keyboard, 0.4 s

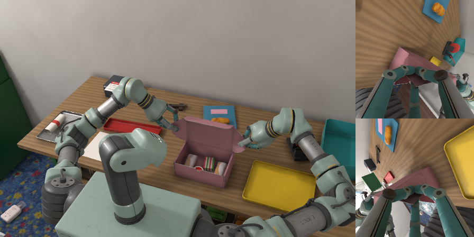R 196 863 888, -50 76 42, -5 45 -89, 0, tips 0 -7 145, 7 3 144, -8 6 145. L -55 864 992, 64 77 -5, 59 -45 67, 2, tips 0 9 146, 9 -3 145, -7 -5 146. Base. Camera 1017, -3 64 77, 100 5 0

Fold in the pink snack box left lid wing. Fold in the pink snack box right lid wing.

R> a18 f3 s10 k1 e14 j6 x1 thumb 0 -1 0 index 1 1 1 L> d6 f3 s19 k5 q14 l3 x2 thumb 0 -1 -1 index -1 0 0 middle 0 1 -1
